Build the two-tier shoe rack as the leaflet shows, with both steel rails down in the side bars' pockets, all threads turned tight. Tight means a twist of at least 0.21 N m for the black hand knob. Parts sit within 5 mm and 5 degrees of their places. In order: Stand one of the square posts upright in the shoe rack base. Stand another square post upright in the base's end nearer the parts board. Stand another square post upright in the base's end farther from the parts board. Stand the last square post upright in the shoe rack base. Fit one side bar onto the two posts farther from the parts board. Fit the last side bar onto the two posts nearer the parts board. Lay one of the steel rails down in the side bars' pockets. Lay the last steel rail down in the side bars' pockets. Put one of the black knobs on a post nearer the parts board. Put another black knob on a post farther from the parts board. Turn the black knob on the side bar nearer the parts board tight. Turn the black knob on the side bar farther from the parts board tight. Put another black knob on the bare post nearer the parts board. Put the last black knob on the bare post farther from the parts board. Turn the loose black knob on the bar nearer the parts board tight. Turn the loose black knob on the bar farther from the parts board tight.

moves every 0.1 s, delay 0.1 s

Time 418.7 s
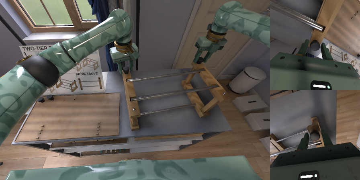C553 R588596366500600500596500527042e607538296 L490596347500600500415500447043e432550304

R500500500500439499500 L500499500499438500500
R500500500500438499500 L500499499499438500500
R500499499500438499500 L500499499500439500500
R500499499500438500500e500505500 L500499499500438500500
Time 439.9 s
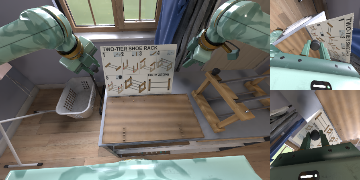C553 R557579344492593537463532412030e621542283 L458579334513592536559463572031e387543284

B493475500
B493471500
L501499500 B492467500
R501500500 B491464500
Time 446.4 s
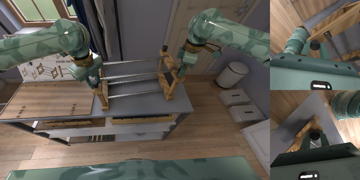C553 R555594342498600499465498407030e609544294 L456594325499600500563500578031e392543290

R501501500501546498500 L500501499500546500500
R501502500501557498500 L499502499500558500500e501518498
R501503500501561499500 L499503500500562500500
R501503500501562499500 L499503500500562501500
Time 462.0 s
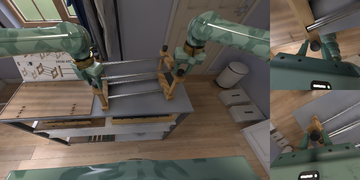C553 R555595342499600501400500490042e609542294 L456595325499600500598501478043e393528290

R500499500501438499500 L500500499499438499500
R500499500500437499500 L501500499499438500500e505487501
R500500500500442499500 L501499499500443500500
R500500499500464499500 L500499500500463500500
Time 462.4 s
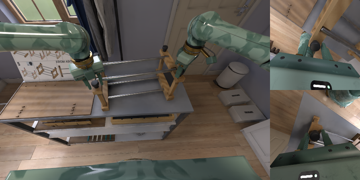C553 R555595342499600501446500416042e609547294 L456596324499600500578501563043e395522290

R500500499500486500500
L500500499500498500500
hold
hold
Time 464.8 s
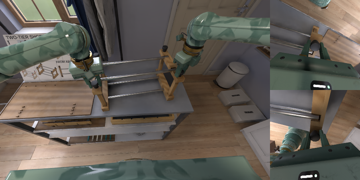C553 R555596342500600500594500533030e608525294 L456596325500600500400500498031e393551289

R500499499500562500500 L500500499501562501500
R500499499500562500500 L500500499501562501500
R500499499501562501500 L499500499501561501500e507518499
R500499499501562501500 L499500499501562501500
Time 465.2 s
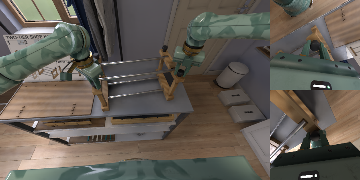C553 R555596342500600500585500447030e605519295 L456596325501600500436501576031e395558288

R499499499501562501500 L499500500501562501500
R500499499501554501512 L499500500501554501512
R500499500501513501500 L500500500501513501500e503505499
R500499500501469500500 L500500500500469500500
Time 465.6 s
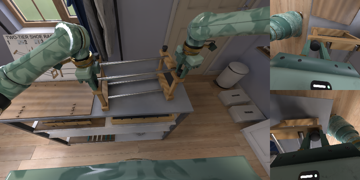C553 R555596342501600500522500402041e604515295 L456596325500600500509500600042e398563287

R500499500500444500500 L501499500500444500500
R500500499500438500500 L500499499500438500500
R500500499500438499500 L500499499500438500500e493484502
R500500499500438499500e504511500 L500499499500438499500
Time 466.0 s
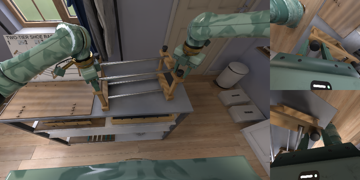C553 R555596342500600500584500446042e606522295 L456596325500600500436500577043e395556288

R500499500500439499500 L500499500500439499500
R500499500500438500500 L500499500500438500500
R500500499500439500500 L501500499499439500500
R501500500500437499500 L501499500499438499500
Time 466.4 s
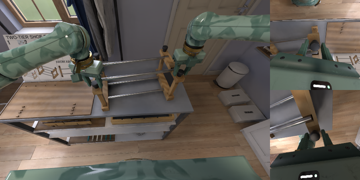C553 R555596342500600500595500531042e608527295 L456596325500600500400500499043e393549289

R501500500500437499500 L500499500499437499500
R500500499500438499500 L500499499500437500500
R500499499500438499500 L500499499500438500500e499487501
R500499500500438499500 L500499499499438500500
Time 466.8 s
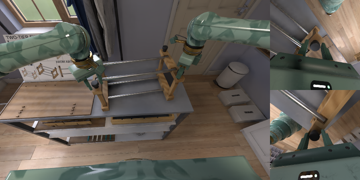C553 R555596342500600500535500594042e609532294 L456596325500600500438500421043e392542289

R500500500500438500500 L500500500499438499500
R500500500500438500500e500509500 L500499500499439499500
R500500499500437499500 L500499499499438500500
R500499499501439499500 L500499499499438500500
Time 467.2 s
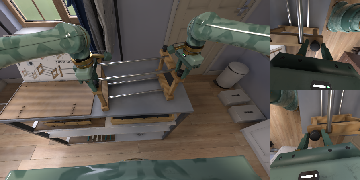C553 R555596342500600500448500585042e609536294 L456596325500600500523500403043e392536290

R500500499500438500500 L501500500499438500500
R500500500500438500500 L501500500500438500500
R500500500500438499500 L501499499500438500500
R500499499501438499500 L500499499499438499500
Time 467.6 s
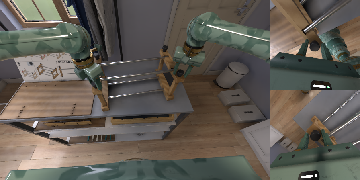C553 R555596342500600500401500514042e609542294 L456596325500600500590500457043e393530290

R500499499500437499500 L500499499499437499500
R500500500500438499500 L500499500499438500500
R500500500500437500500 L501499500499438500500
R500500499500446500477 L501500500500447499477e502489499
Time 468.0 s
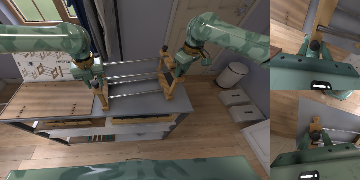C553 R555596342500600500427501431042e609547294 L456596325500600500590500543043e395523290

R500500499500486500500 L500500499500486500500
R499500499500532500500 L499499499500531500500
R500499500500555500500 L499499499501555500500
R500499500500561501500 L499499499501561500500
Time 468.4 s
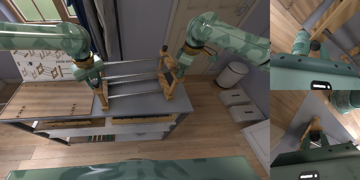C553 R555596342500600500428500430030e609545294 L456596325500600500590500544031e393525290

R500499500500561501500 L500499499501560501500
R500499499500561501500e501484501 L500499500501561501500
R500499499500561500500 L500499500501561501500
R499499499501562501500 L499499500501561501500
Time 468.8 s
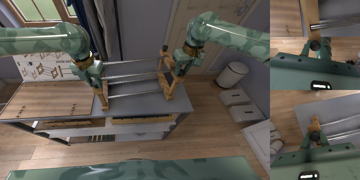C553 R555596342500600500401500510030e609540294 L456596325501600499591499460031e392531290

R499499499501560501500 L499499500502560501500
R500499499500561501500 L499499500502562501500
R500499499500560501500 L500499500502561501500
R500499499501561501500 L500499500502561501500
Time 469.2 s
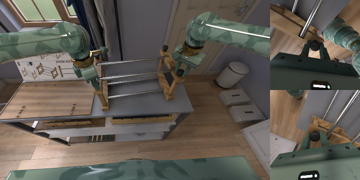C553 R555596342501600500444501583030e609535294 L456596325501600499527499404031e392537290

R500499499501561501500 L500500500502561501500e500518499
R500499499501561501500 L500500500502561500500
R500499499501561501500 L500500500502561500500
R500499499501560501500 L500500500502561500500
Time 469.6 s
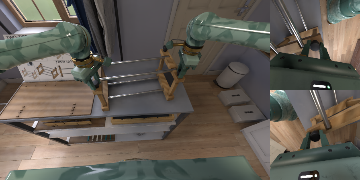C553 R555596342500600500528500596030e609531295 L456596325500600499444499417031e392544289

R500499499500561501500 L501500499501562500500
R500499499500562501500 L501500498500563500500
R500499499500562501500e496485501 L500500499500562500500
R500499500500562501500 L500500500501562500500
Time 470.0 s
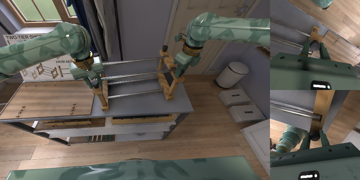C553 R555596342500600501591500541031e608526295 L456596325500600500401500490032e393550289

R500499500500561501500 L500500500501561500500e505520498
R500499500500562500500 L500500499501562501500
R500499499500562500500 L500500499500562501500
R500499499500559501500 L499501499500559500500
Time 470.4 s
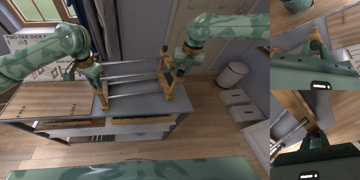C553 R555596342500600500590500457031e606520295 L456596325500600500428500569032e395557288

R500499499500539501500 L499501500500538500500
R500499500500515500500 L499500500501515500500
L500500500
hold
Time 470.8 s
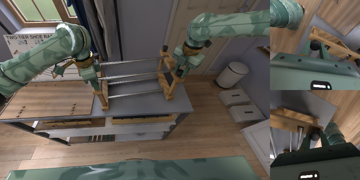C553 R554596342500600500563500422030e605518295 L456596325500600500464500593031e396560288

R501499500500501500515 L500500500500501500515
hold
hold
hold
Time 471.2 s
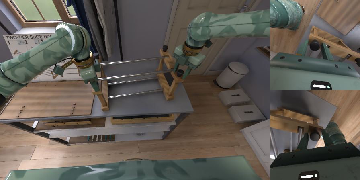C553 R555596342500600500562500422045e605518295 L457596325501600500465500594046e396560288

R500497499 L500497499
R500481499500499500500 L499482499500499500500
R502465500502495500500 L498466500501495500500
R509462501507478500500 L492462501506479498500
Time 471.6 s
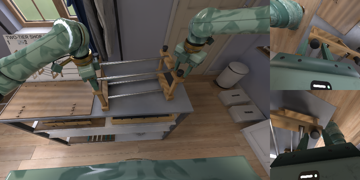C553 R555589342500600501564501423045e606515293 L456589325500600501462500593046e395554289

R517470502512460499500 L485469501510462494500e478481488
R522478504516450496500e530507475 L480476502512451490500e472490479
R523481505518447493500 L478481503512448487500
R523483505518447489500 L477483504512447484500
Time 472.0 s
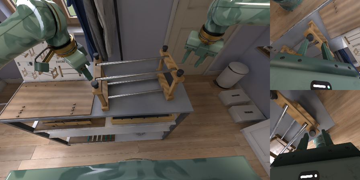C553 R563578344497598522598508480045e618517283 L449578326507598519414496551046e384548282

R522484505518450487500 L478484504511448482500
R519486504516458487500 L481486503509456483500
R514489503512468489500 L485489502506468485500
R508494502507482493500 L492494501503482491500
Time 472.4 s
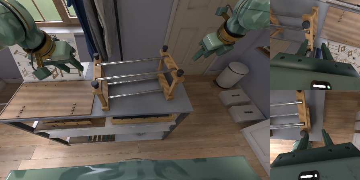C553 R571572346493591540591489540045e626523273 L441573328512592538402516491046e375546271

hold
R500500500 L500500500
hold
L500499500500500500500
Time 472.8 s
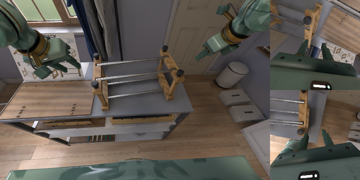C553 R572572346493590542588486545045e627524272 L440572328512591539403519486046e374545270

hold
hold
R499499499 L500500499
hold
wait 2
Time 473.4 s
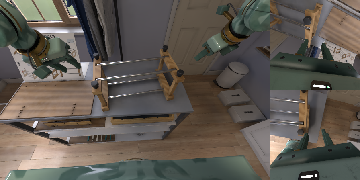C553 R571572346493590542588486544045e627524272 L440572328512591539403519485046e374545270

hold
hold
hold
hold
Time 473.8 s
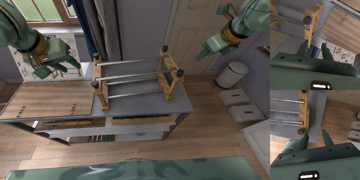C553 R571572346493590542588486544045e627524272 L440572328512591539403519485046e374545270

hold
hold
hold
hold
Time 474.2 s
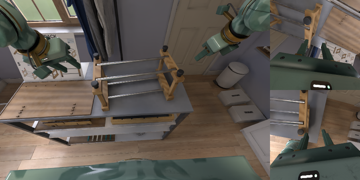C553 R571572346493590542588486544045e627524272 L440572328512591539403519485046e374545270

done
